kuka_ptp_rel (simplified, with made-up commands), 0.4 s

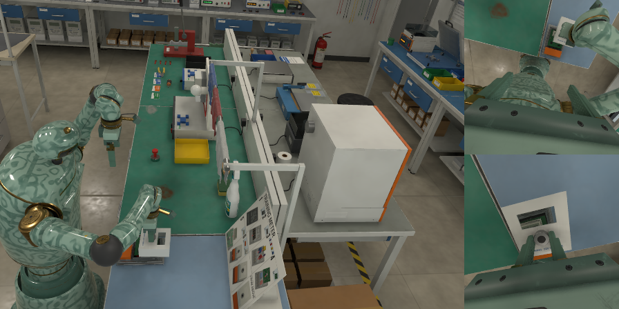R joints 123 39 -102 114 134 -102 107, 473 -151 930, 1 0 -100, -5 -100 0, 29. L joints 163 -1 -91 67 -87 139 -156, 345 -48 1254, 0 0 -100, 0 -100 0, 110. Torso joints 206. Base. Camera 554 -1221 2107, 15 80 -58, 99 -12 9

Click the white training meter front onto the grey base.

R: PTP_REL {A1 -0.72, A2 -2.98, A3 -0.35, A4 5.33, A5 -2.80, A6 3.53, A7 5.27}
R: GRIP(0.1)
L: PTP_REL {A1 0.02, A2 -0.07, A3 -0.02, A4 -0.08, A5 -0.01, A6 0.03, A7 -0.03}
